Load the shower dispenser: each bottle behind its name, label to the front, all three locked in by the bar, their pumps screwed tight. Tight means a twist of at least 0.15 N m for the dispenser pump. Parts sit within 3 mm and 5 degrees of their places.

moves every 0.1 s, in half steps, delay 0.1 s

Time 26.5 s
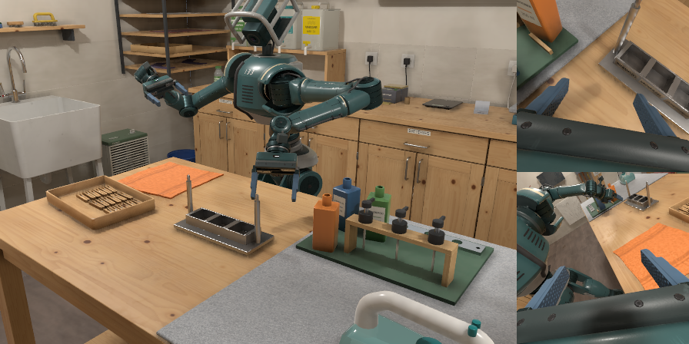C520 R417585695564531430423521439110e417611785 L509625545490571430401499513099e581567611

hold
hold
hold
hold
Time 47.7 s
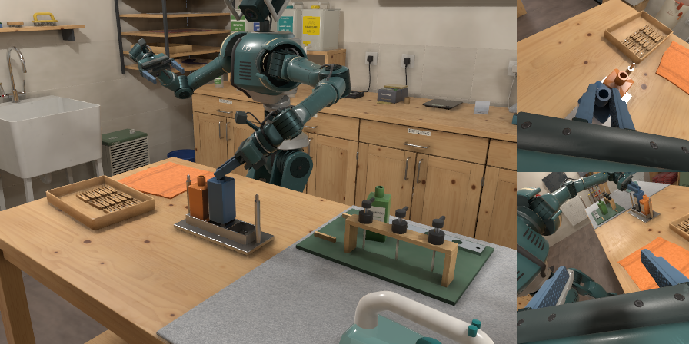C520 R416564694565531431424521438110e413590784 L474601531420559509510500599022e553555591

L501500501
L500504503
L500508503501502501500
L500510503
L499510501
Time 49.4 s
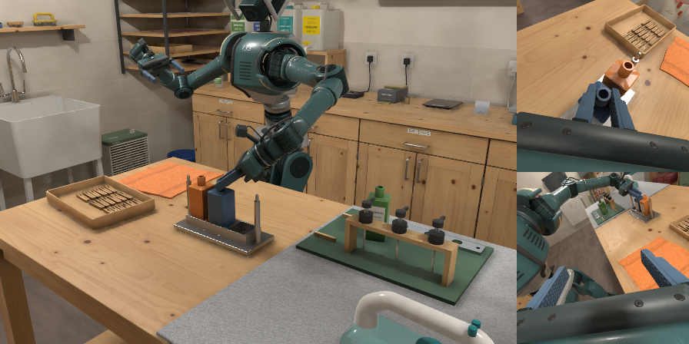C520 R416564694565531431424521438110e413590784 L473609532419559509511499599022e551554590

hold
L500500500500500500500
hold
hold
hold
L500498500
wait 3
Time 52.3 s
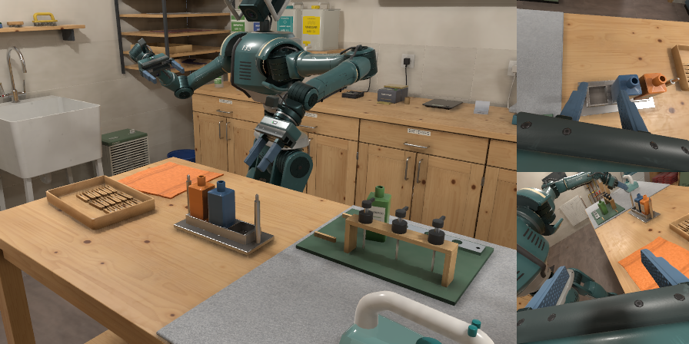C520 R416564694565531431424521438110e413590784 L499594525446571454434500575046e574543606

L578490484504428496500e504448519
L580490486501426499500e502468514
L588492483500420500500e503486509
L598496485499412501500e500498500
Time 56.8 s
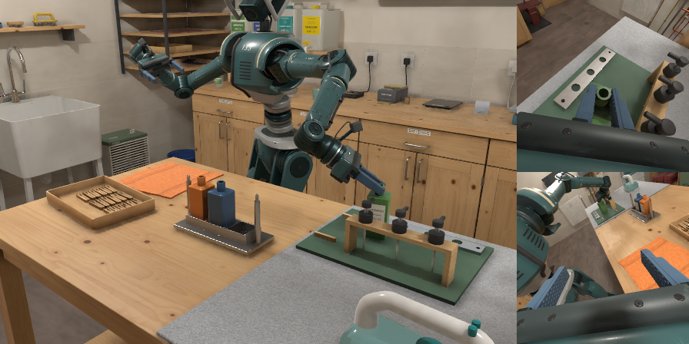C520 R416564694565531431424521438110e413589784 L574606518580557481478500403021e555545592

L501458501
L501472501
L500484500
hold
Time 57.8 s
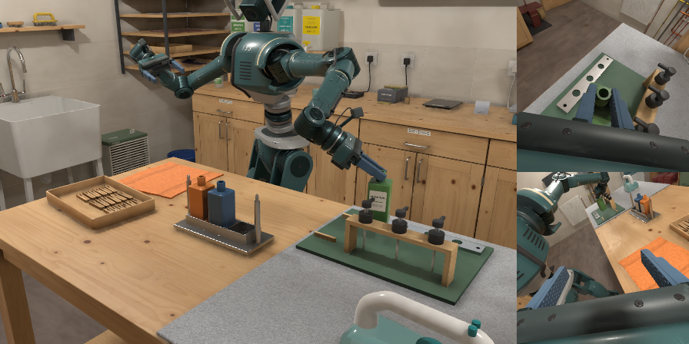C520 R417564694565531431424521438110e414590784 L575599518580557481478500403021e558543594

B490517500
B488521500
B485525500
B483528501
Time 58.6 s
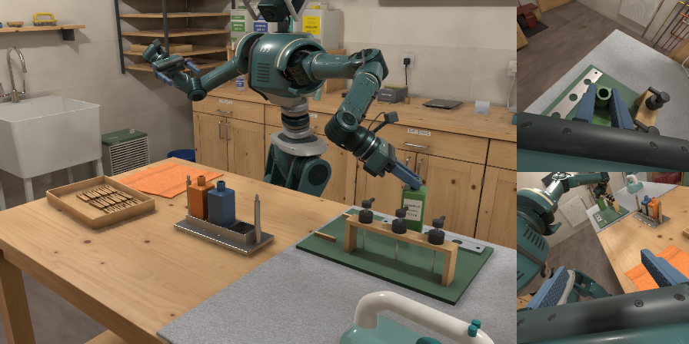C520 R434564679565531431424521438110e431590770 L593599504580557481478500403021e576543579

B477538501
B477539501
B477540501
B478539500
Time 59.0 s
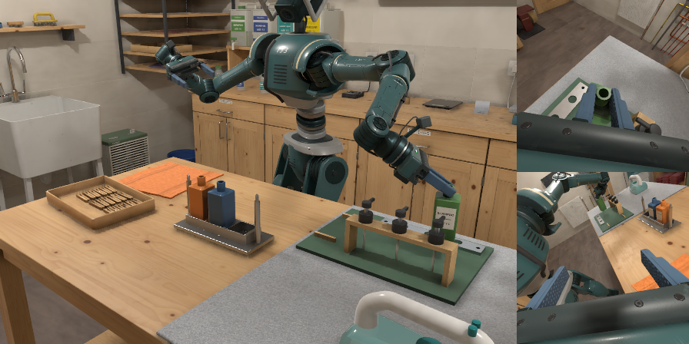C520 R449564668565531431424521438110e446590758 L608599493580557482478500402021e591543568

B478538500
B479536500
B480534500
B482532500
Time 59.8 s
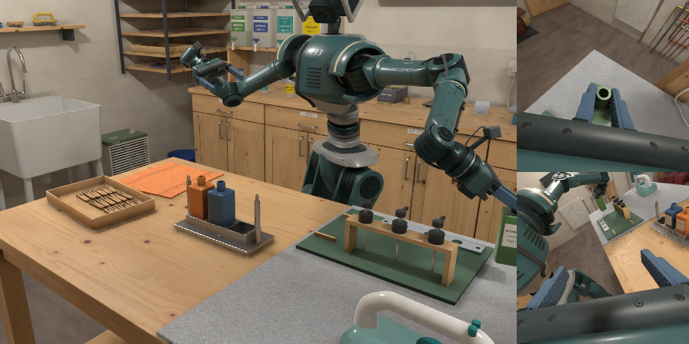C520 R475564647565532431424521438110e471590737 L634599472580557482478500402021e617543548

B492514500
B494509500
B497505500
hold
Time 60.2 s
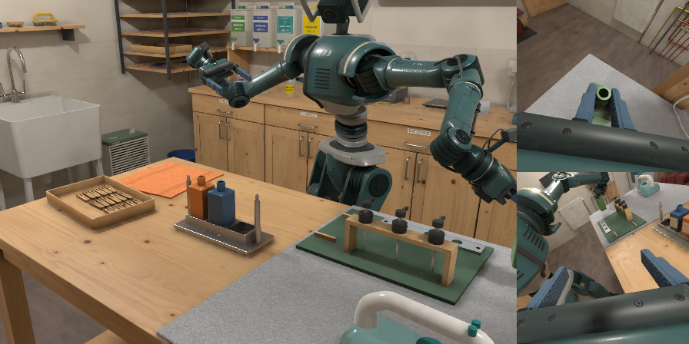C520 R481564642565532431424521438110e477590733 L640599468580557482478500402021e623543543

hold
hold
hold
hold
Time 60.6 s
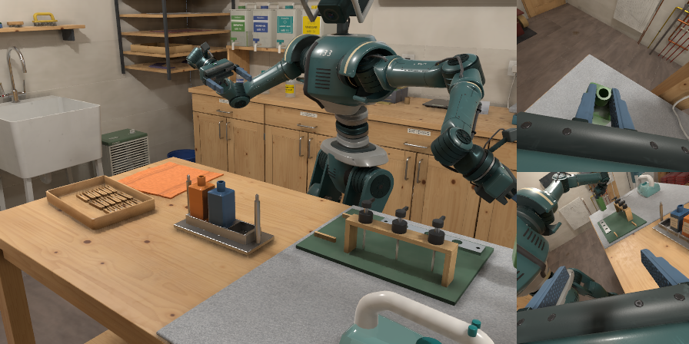C520 R481564642565531431424521438110e477590732 L640599468580557482478500402021e623543543

hold
hold
L491488503500506500500
L481476504500516500500
L469456505500528500500
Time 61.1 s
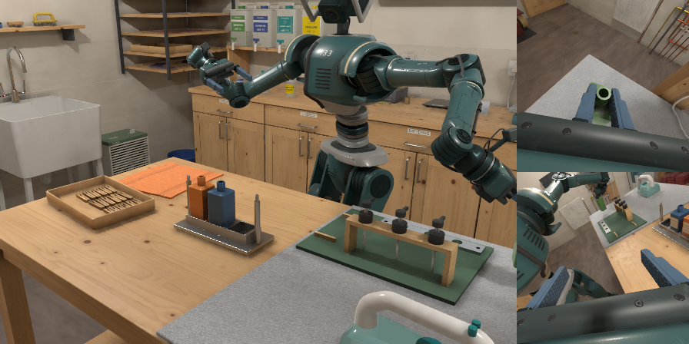C520 R481564642565531431424521438110e477590732 L639598468580557481477500403021e623543543

L456438509500538500500
L442422511500550500500
L432414512499558499500
L425410513499562499500
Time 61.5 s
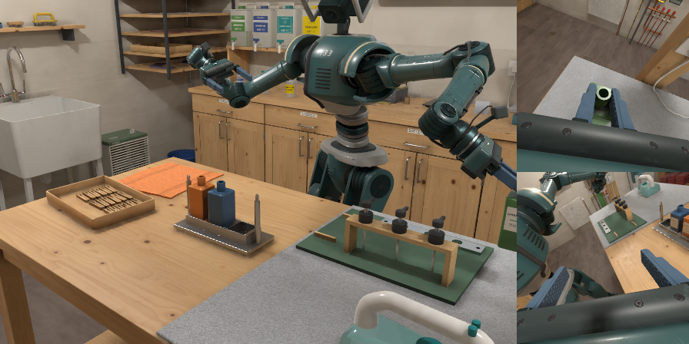C520 R481564642565531431425521438110e477590732 L630587469572557460451500413021e632535550

L419410516500564500500e545472557
L416414519500566500500
L413416519500566500500
L407418521500568500500
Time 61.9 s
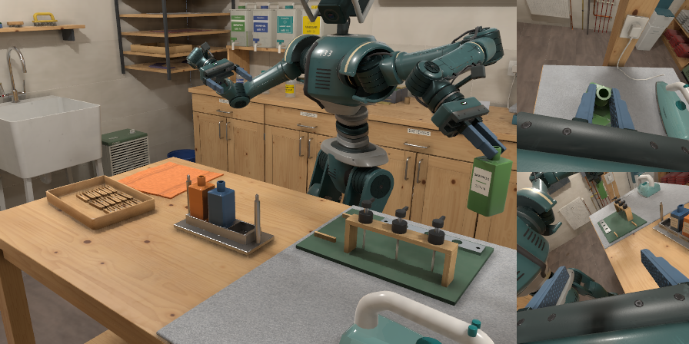C520 R481564642565531431425521438110e477590732 L614568473546556432417499444021e641528562

L402422524500570500500
L399428527499572501500
L396432529499572501500
L391438533499574501500
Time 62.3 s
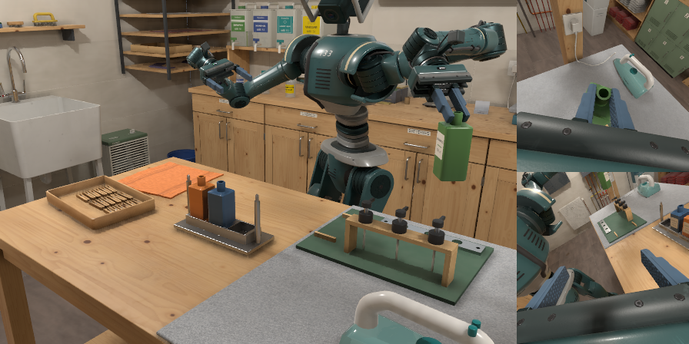C520 R481564642565531431425521438110e477590732 L594552478508556418401500490021e647526571

L386446536499576501500
L383454539499576501500e497532476
L381462543499576501500e487538460
L381472546500574503500e476540448
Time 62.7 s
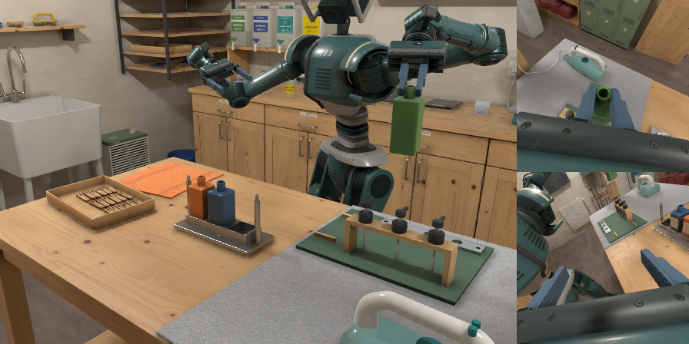C520 R481564642565531431425521438110e477590732 L571541485465556425409500542021e648530570

L381482549500572503500
L381496549499572501500
L384508549499568501500
L390522549500564500500
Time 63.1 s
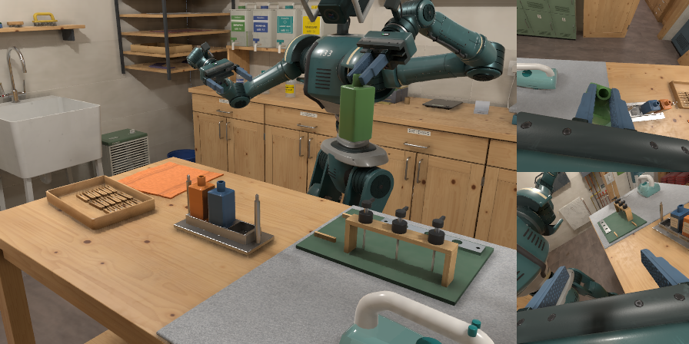C520 R481564642565531431424521438110e477590732 L546538495431556453443499582021e641538558

L394530550500562500500
L398540549500558500500
L404548547500554500500
L409556544500548500500
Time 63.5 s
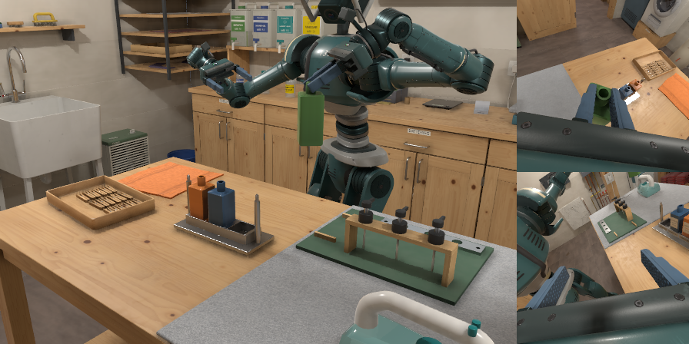C520 R481564642565531431424521438110e477590732 L524544505418556488485499599021e628544546

L412562541499544501500
L417568540499542501500
L421572539500540500500
L427576536501536499500
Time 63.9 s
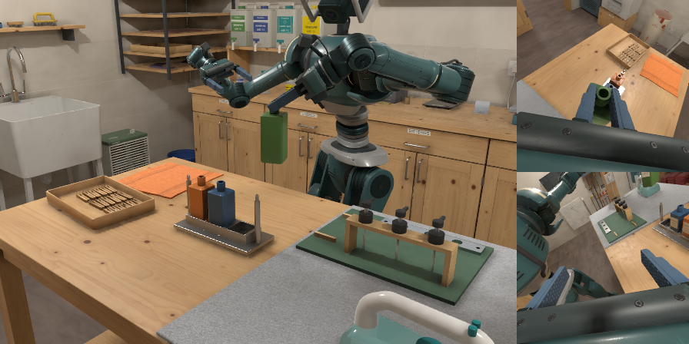C520 R481564642565531431424521438110e477590732 L505557514418555516519500598021e613549538

L434580532500530500500
L447584525500524500500
L463584519500518500500
L477588511500510500500
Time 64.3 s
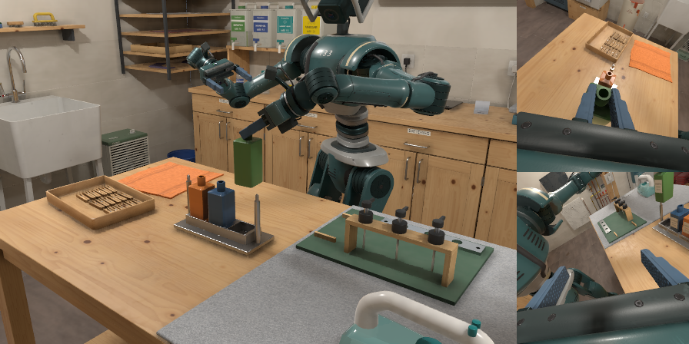C520 R481564642565531431424521438110e477590732 L490574521424555535541499591021e599554534

L490588504500504500500e487512498
L499580501
L500566500
L501552501
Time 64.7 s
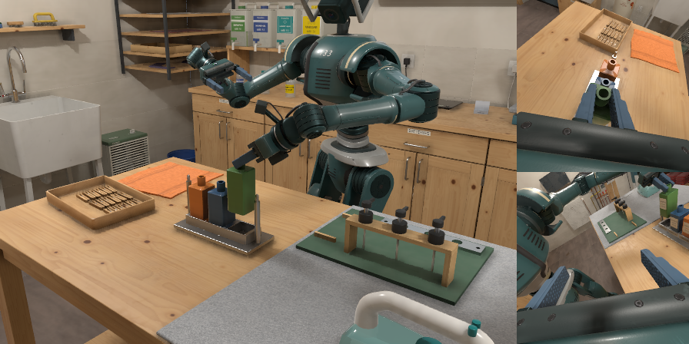C520 R481564642565531431424521438110e477590732 L487592522426555538546500589021e595558533

L501532501
L503514500
hold
hold
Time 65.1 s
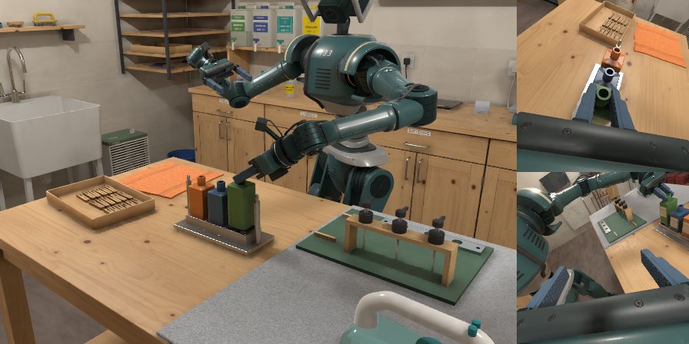C520 R481564642565531431424521438110e477590732 L487600522426555538546499589021e594560533

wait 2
L500496500
hold
L500496500
hold
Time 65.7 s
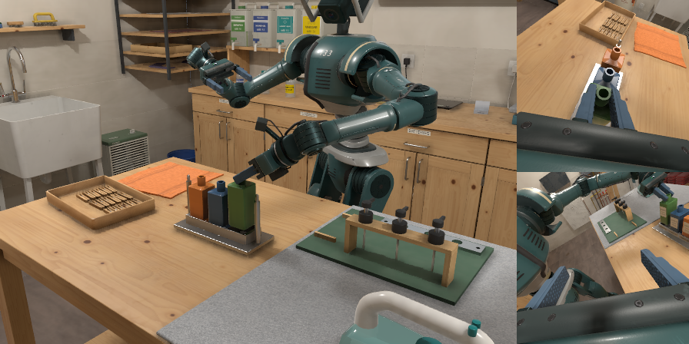C520 R481564642565531431424521438110e477590732 L487600522426555538545499589021e594560533

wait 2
L500500500
L501504501500502503500
L501510501
L500510500
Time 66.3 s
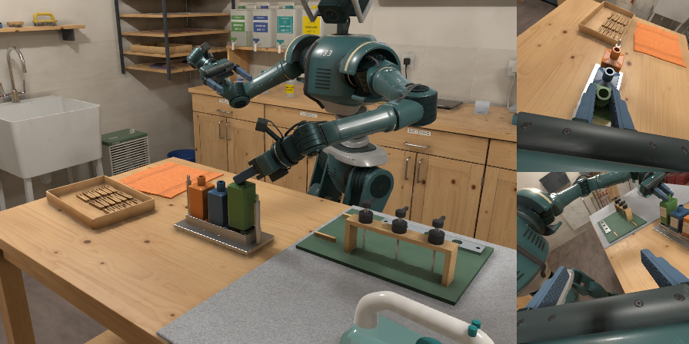C520 R481564642565531431424521438110e477590732 L487601522426555539546500589021e594560533

L500510500
L500510500
L501512501
L500510500500502500500
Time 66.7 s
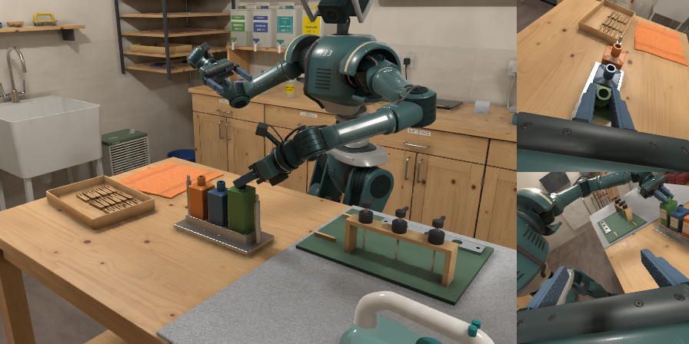C520 R481564642565531431424521438110e477590732 L487603522426555539546500589021e594561533

L499510501
L499510501
L501510501
L500510500
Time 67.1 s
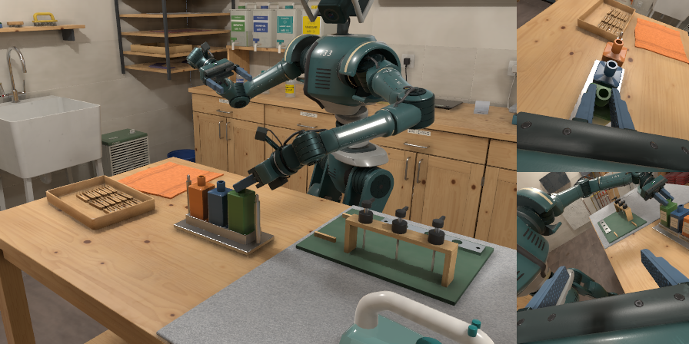C520 R481564642565531431424521438110e477590732 L487606522426555539547500588021e593562533

L500510500
L500510500
L500510500
L500508500
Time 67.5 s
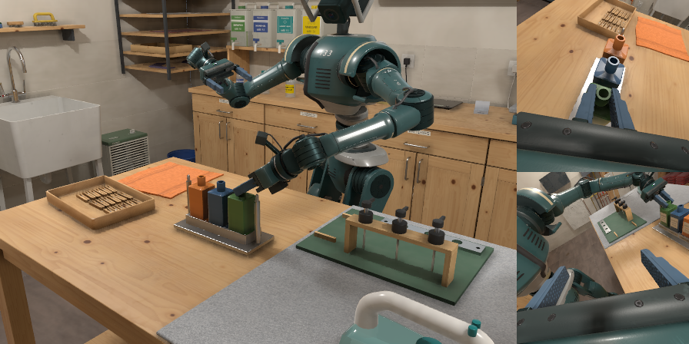C520 R481564642565531431424521438110e477590732 L487608522426555539547500588021e593562533

L501504501
L501504501
hold
hold
L500500500
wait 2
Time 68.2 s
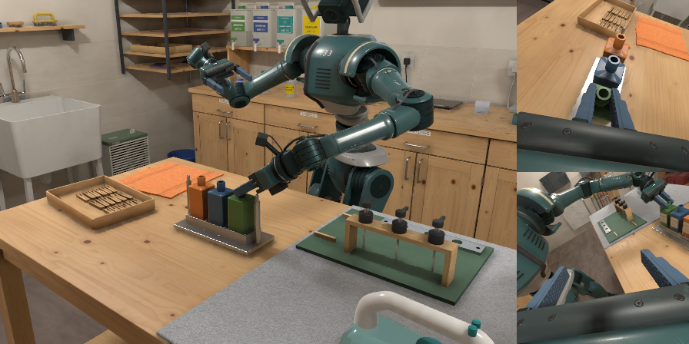C520 R481564642565531431424521438110e477590732 L487609522426555539547500588021e593563533

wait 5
L500500500500500500521
hold
hold
hold
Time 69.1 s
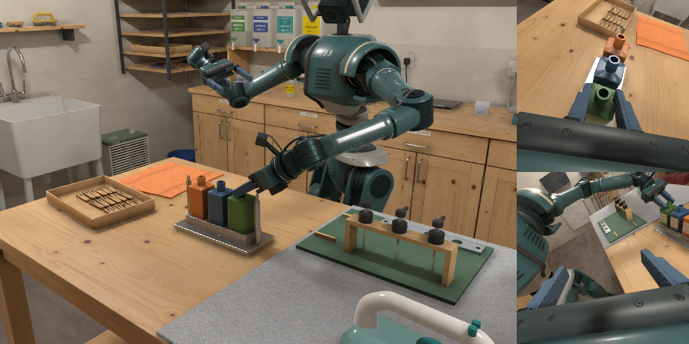C520 R481564642565531431424521438110e477590732 L487609522426555539547500588038e593563533

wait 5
L500502500
hold
hold
hold
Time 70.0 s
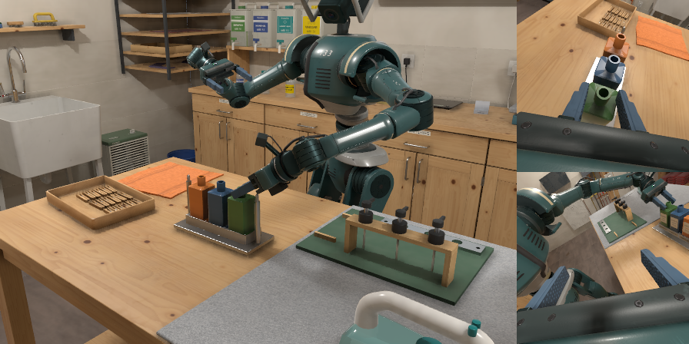C520 R481564642565531431424521438110e477590732 L487609522426555539547500588042e592563533

L500490500500498500500
L503478497500496500500
L512460489497488497500
L522444477497476494500
L536432466496460490500
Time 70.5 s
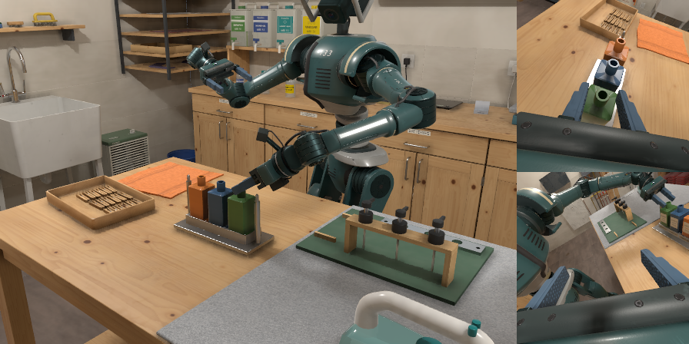C520 R481564642565531431425521438110e477590732 L488605521425556536543500590042e595561533

L552432454496446487520
L565436447499436484500
L575444446501428483500
L581452449502424484500
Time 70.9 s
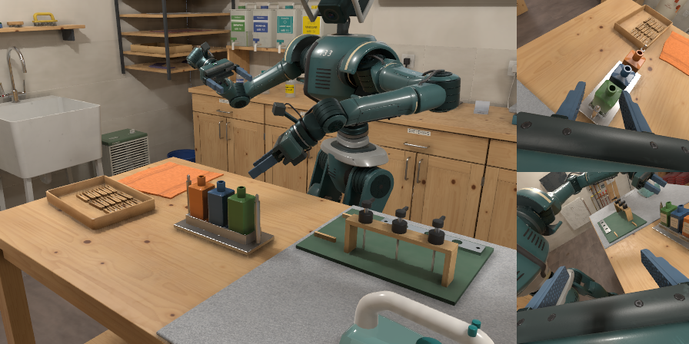C520 R481564642565531431425521438110e477590732 L498591512423563507509500600057e610551536

L588462453503422489500
L597472461505418490500
L609480467505412490500
L614492475504410493500e542476530
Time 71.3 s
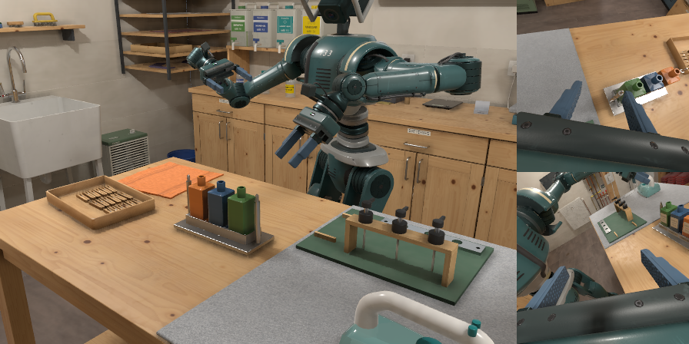C520 R481564642565531431425521438110e477590732 L517583503437570468454499589062e623542543

L618502482504412496500
L619514492504414499500
L619526504501418499500
L616536512499422499500
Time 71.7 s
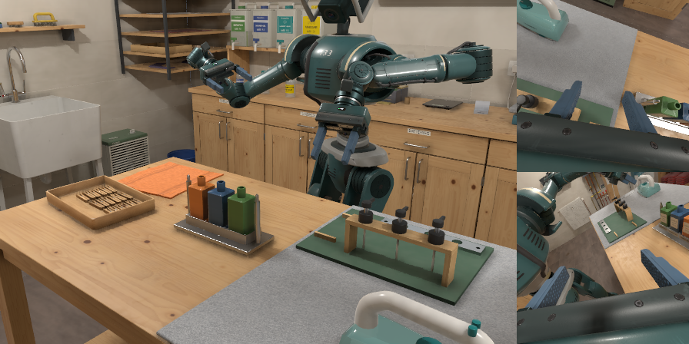C520 R481564642565531431425521438110e477590732 L541583499469573439410499545062e631537549

L613542518497426500500
L611548522497430500500
L607552526496432498500
L604556532494436497500e499502499
